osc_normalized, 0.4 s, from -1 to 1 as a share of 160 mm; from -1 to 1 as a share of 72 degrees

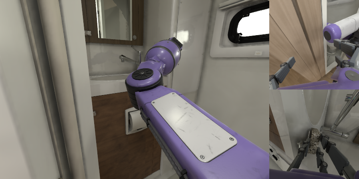R 883 -537 63, 85 -23 -47, 46 -12 88, 28. L 307 226 132, 55 -70 -45, -78 -62 0, 128. Camera 260 -45 128, 84 -47 -26, -48 -88 0

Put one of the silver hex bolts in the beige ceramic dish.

[0.024, 0.000, 0.102, 0.031, -0.025, -0.001, 1.00, 0.000, 0.000, 0.000, 0.000, 0.000, 0.000, -1.00]
